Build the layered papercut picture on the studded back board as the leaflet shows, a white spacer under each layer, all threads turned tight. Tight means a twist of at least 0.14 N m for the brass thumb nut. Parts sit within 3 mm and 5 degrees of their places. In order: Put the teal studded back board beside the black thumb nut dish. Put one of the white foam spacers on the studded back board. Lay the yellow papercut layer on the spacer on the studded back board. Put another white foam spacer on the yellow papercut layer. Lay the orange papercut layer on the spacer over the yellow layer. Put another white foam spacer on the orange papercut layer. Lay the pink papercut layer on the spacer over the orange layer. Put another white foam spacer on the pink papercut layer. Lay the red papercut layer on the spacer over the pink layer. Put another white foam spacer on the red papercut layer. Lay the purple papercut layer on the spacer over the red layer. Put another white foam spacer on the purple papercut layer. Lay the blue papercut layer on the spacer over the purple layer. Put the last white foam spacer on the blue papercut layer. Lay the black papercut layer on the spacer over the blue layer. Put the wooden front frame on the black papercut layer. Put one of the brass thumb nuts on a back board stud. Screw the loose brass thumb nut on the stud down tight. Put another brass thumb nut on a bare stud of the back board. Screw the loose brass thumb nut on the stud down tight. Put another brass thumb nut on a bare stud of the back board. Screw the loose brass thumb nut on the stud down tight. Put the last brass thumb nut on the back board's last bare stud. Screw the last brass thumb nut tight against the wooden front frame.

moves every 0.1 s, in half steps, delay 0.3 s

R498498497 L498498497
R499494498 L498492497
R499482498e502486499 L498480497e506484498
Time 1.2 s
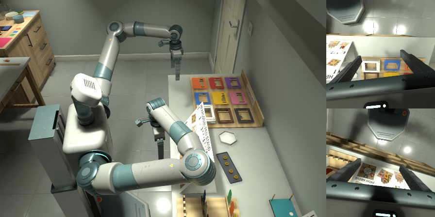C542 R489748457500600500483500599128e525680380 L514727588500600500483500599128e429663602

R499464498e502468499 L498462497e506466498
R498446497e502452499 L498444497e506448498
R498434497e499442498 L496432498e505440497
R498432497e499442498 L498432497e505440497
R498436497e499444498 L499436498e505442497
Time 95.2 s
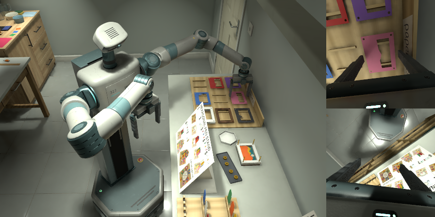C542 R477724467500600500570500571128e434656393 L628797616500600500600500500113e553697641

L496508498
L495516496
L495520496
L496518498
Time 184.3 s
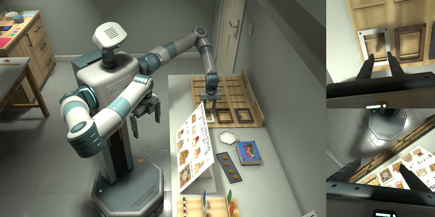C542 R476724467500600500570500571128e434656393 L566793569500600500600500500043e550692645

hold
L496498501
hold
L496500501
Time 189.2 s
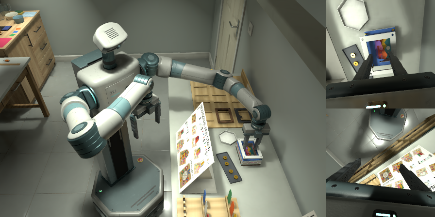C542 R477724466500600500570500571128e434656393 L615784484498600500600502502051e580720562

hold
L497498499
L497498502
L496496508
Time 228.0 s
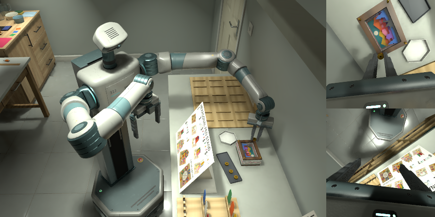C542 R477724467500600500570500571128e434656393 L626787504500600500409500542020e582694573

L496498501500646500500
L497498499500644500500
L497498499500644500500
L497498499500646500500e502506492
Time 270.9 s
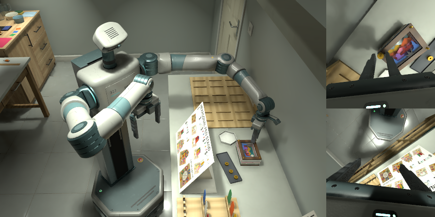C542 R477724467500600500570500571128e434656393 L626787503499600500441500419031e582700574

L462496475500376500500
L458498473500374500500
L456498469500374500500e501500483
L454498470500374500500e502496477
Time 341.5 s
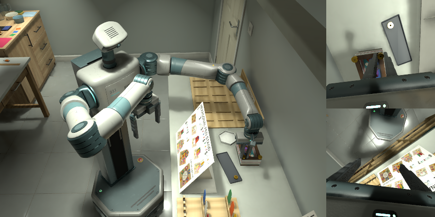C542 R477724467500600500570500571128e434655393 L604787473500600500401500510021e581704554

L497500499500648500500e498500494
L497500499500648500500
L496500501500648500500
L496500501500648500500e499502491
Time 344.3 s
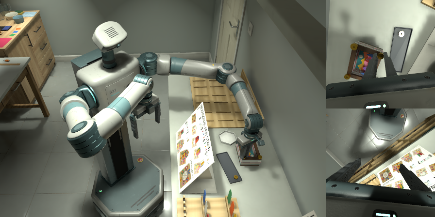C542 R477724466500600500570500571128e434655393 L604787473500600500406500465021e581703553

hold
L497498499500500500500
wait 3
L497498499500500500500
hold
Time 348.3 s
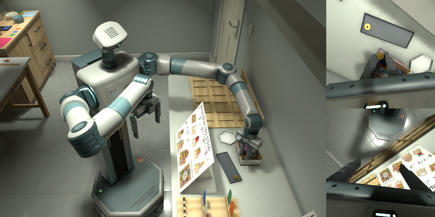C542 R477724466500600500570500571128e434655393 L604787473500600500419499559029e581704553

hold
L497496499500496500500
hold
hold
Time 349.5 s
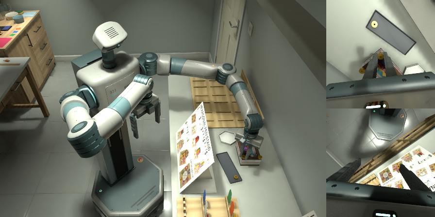C542 R476724466500600500570500571128e434655393 L604787473500600500422500563020e581704553

L498500501500644500500e499498491
L498500501500644500500
L498500501500644500500
L498500501500644500500e499502491
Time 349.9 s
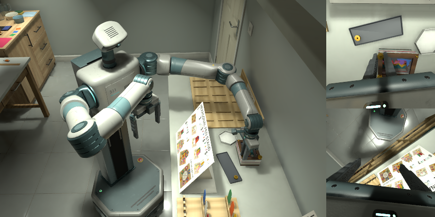C542 R476724466500600500570500571128e435655393 L604788473500600500504500600019e581704553

L497500499500644500500
L497500499500644500500
L497500499500644500500e498502494
L497500499500644500500
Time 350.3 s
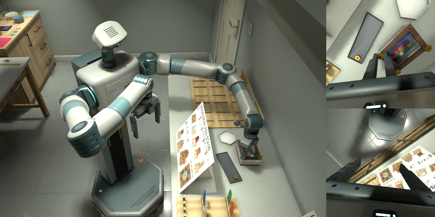C542 R476724467500600500570500571128e435655393 L604788473500600500569500572019e581704553

L497500499500644500500e499498491
L497500499500644500500
L497500499500644500500
L497500499500644500500e498502494
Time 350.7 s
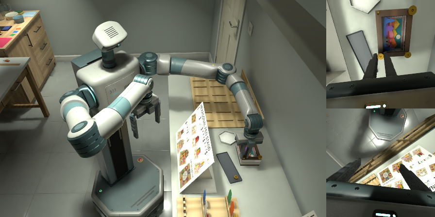C542 R476724467500600500570500571128e435655393 L604788473500600500599500488019e581704553

L497500499500644500500
L497500499500644500500
L497500499500644500500e500500493
L497500499500644500500
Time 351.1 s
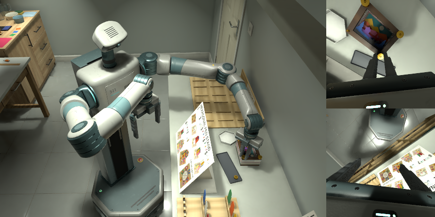C542 R477724467500600500570500571128e435655393 L604788473500600500558500419019e581703553

L497500499500644500500
L497500499500644500500e498502494
L498500501500644500500
L498500501500644500500
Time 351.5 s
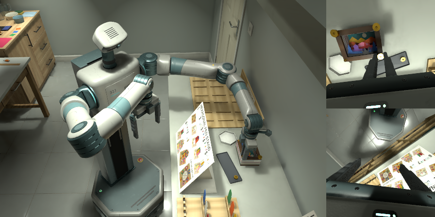C542 R476724467500600500570500571128e434656393 L604788473500600500479500402019e581703553

L496500501500636500500e499500491
L496500501500598500500
L496500501500554500500
hold
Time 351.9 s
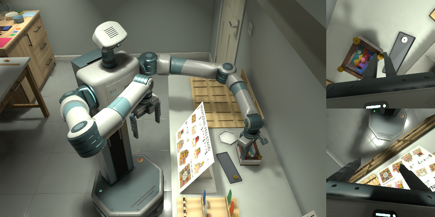C542 R476724466500600500570500571128e434655393 L604788473500600500414500449019e581703553

hold
hold
hold
L497498499500500500500
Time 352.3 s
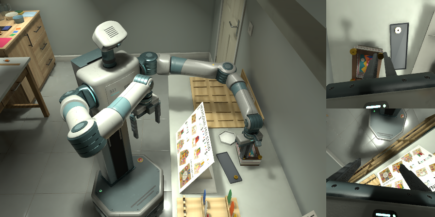C542 R477724467500600500570500571128e435655393 L604788473500600500404500471019e581703553

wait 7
L498498501500454500510
L498498501500408500500
L498498501500370500500e499504491
L497498502500358500500
L496498501500354500500
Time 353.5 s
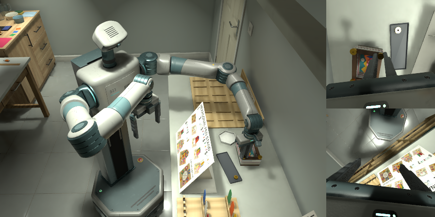C542 R477724467500600500570500571128e435655393 L604788473500600500406500467021e581703553

L496498501500352500500e499502491
L497498499500352500500
L497496499500352500500
L498496501500352500500e499502496
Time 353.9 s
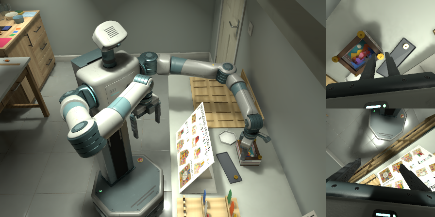C542 R477724466500600500570500571128e435655393 L604788473500600500466500406029e581704553

L497498502500352500500
L498496501500352500500
L497498499500352500500e499498491
L497498499500352500500
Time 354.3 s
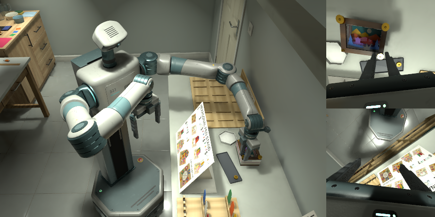C542 R477724467500600500570500571128e435655393 L604788473499600500548500412029e581703553

L497498499500350500500
L497498502500350500500
L497496502500352500500e500504488
L497498502501352502500
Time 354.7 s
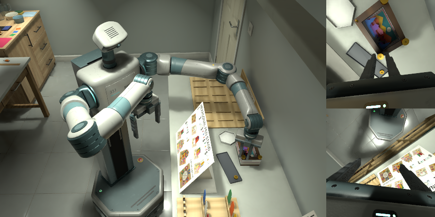C542 R477724467500600500570500571128e435655393 L604788473500600499598500479029e581703553

L497496499500352500500
L497498499500352500500e499504491
L497496499500352500500
L497496499500352500500
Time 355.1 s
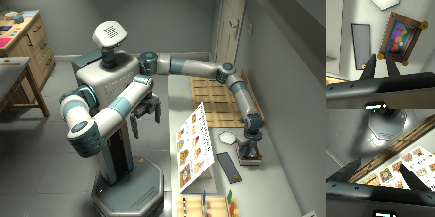C542 R477724467500600500570500571128e435655393 L604788473500600500580500560029e581704554

L497496499500352500500e499502491
L498498501500352500500
L498498501500352500500
L496498501500352500500e498502497
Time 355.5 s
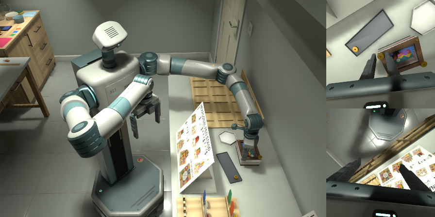C542 R477724467500600500570500571128e435655393 L604788473500600500518500598029e581704553

L496498501500352500500
L497498499500352500500
L497498499500356500500e498502497
L498498501500394500500
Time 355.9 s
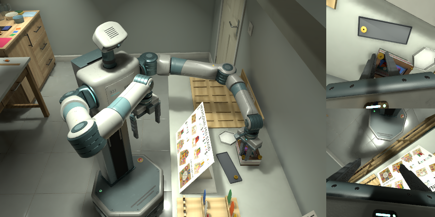C542 R477724466500600500570500571128e434655393 L604788473500600500430500571029e581704553

L498496501499440498500
hold
hold
hold
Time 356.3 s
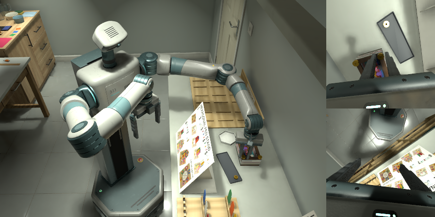C542 R477724466500600500570500571128e435655393 L604788473499600500400499505029e581704553

hold
L497498499500500500484
hold
hold
hold
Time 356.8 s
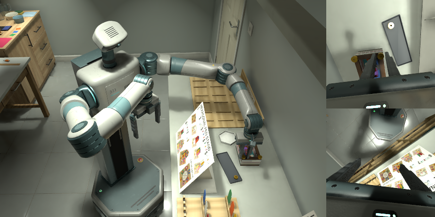C542 R477724467500600500570500571128e435655393 L604788473500600500400500500029e581704554

L496498501500522500500
L496498501500566500490
L496500501500610500500
L498500501500636500500e499500491
L498500501500646500500
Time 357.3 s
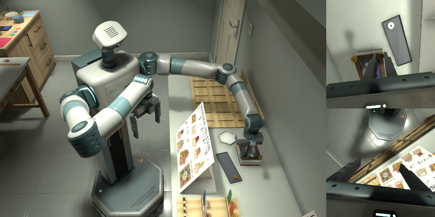C542 R477724467500600500570500571128e435655393 L604788473500600500400500502021e581704554

L498500501500648500500
L498500501500648500500e499498491
L498500501500648500500
L498500501500648500500
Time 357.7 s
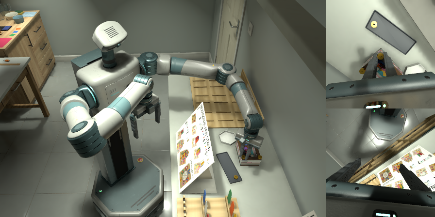C542 R476724467500600500570500571128e435655393 L604788473500600500424500565021e581704554

L498500501499648498500
L498500501499648498500e499502496
L498500501499648498500
L498500501500650500500
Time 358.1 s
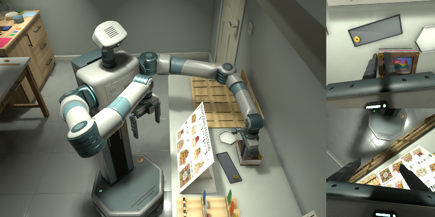C542 R476724466500600500570500571128e435655393 L604788473499600500509500600021e581704553

L498500501500650500500e499500491
L498500501500648500500
L498500501499648498500
L498500501499648498500e499500496
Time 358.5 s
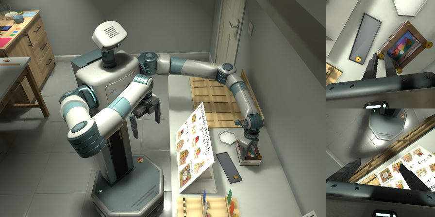C542 R476724466500600500570500571128e435655393 L604788473499600500581501558021e581704553

L498500501499648498500
L498500501499648498500
L498500501501648497500e499502491
L498500501501648497500
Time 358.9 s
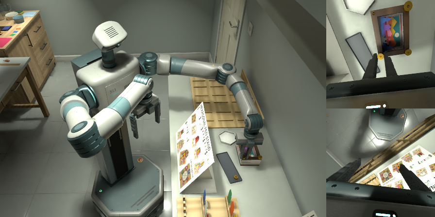C542 R476724466500600500570500571128e435655393 L604788473499600500597501477021e581703553

L498500501499648498500
L498500501500650500500e498500494
L498500501500650500500
L498500501500648500500
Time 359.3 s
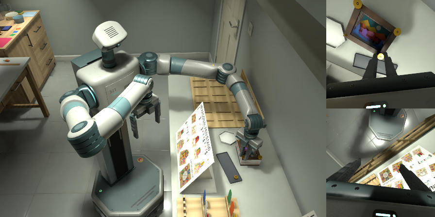C542 R476724466500600500570500571128e435655393 L604788473500600500547500412021e581704553

L498500501500648500500e499502491
L498500501500648500500
L498500501500648500500
L497500502500626500500e500492493
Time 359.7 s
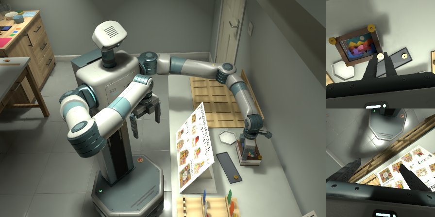C542 R476724466500600500570500571128e435655393 L604788473500600500474500404021e581703553

L497500502500582500500
hold
L497500502500512500500
hold
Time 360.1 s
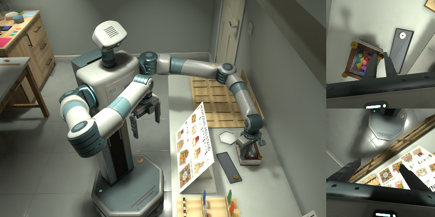C542 R476724467500600500570500571128e435655393 L604788473500600500411500454021e581703553

hold
L498498501
hold
hold
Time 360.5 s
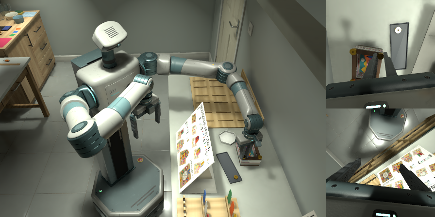C542 R476724466500600500570500571128e435655393 L604788473500600500404500471021e581702553

hold
L498498501500454500510
L498498501500408500508
L497498499500370500500e498502497
L497496499500360500500
L497494499500356500500
L496494501500356500500e499500491
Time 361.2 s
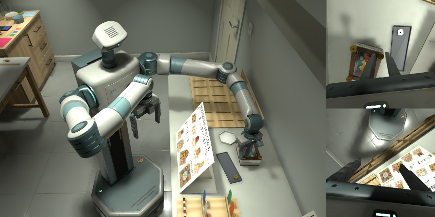C542 R477724466500600500570500571128e435655393 L604788473500600500417500444029e581702553

L496496501500356500500
L497498502500356500500
L497498499500356500500e500500488
L498498501500356500500
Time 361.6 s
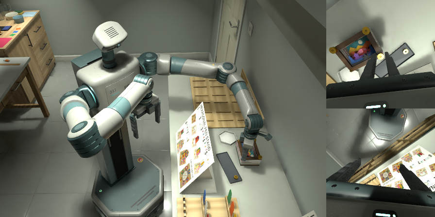C542 R477724466500600500570500571128e435655393 L604788473499600500475500403029e581702553

L497496499502356499500
L497496499502356499500e498500489
L497498499500356500500
L498498501500356500500
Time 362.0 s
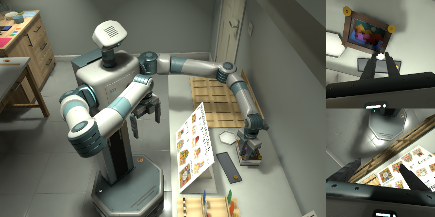C542 R477724467500600500570500571128e435655393 L604788473500600500563500422029e581702553

L497498502500356500500e499502496
L497496502500356500500
L497496499500356500500
L497496499500356500500e499500491
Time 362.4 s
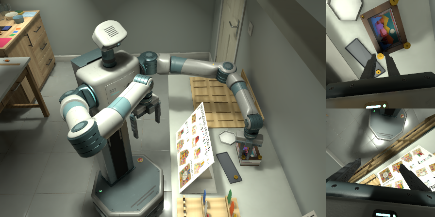C542 R477724466500600500570500571128e435655393 L604788473500600500600500494029e581702553

L497498499500356500500
L496498501500358500500
L497498499500358500500e498500494
L497498502500356500500
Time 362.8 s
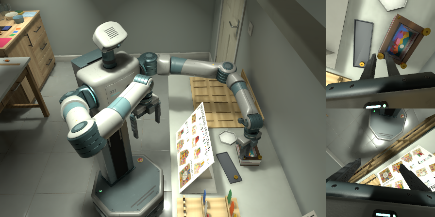C542 R477724467500600500570500571128e434655393 L604788473500600500572500570029e581702553

L498498501500356500500
L497496499500356500500e498500497
L497496499500356500500
L497496499500356500500
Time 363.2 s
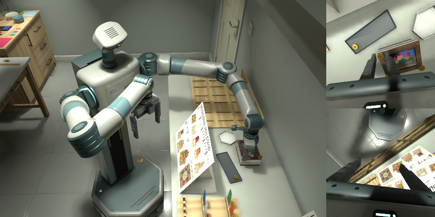C542 R477724467500600500570500571128e434656393 L604788473500600500498500600029e581702553

L498498501500356500500e498500497
L498498501500364500500
L497498502500402500500
L496498501
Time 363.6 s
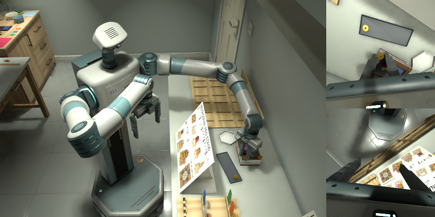C542 R477724467500600500570500571128e434655393 L604788473500600500425500566029e581702553

L496498501499482498500
hold
hold
L497496499500500500500
